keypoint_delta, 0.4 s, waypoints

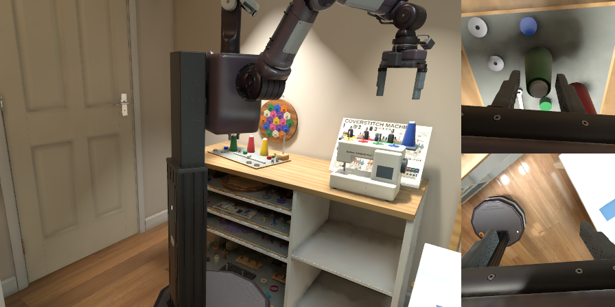R 491 50 942, 0 100 0, 42 0 -91, 110. L 31 398 1909, 0 100 0, 86 0 52, 47. Base. Camera 1251, 1 25 97, 100 -3 0

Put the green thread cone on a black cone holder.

R500500500500500500500500500 L500500499496499499504499503 B500500500
